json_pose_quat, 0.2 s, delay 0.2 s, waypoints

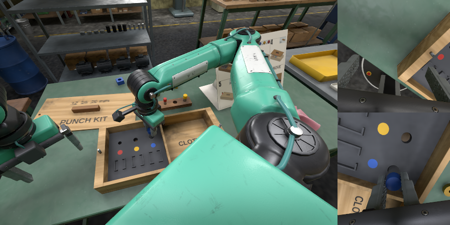R 380 -218 870, -1 0 -100, 100 1 -1, 23. L 421 53 967, 0 0 -100, 0 -100 0, 110. Base. Head -44 49. Camera 111 -55 1326, 48 -45 -75, -69 -73 0
{"right": {"position": [0.380, -0.218, 0.870], "rotation": [0.004, -0.703, -0.711, 0.001], "gripper": 0.023}, "left": {"position": [0.421, 0.053, 0.967], "rotation": [0.001, -1.000, 0.000, 0.001], "gripper": 0.110}, "base": [0.000, 0.000, 0.000], "head": [-0.759, 0.851]}

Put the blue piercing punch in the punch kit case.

{"right": {"position": [0.380, -0.218, 0.860], "rotation": [0.004, -0.703, -0.711, 0.004], "gripper": 0.000}, "left": {"position": [0.421, 0.052, 0.967], "rotation": [0.000, -1.000, 0.000, 0.001]}, "head": [-0.757, 0.850]}
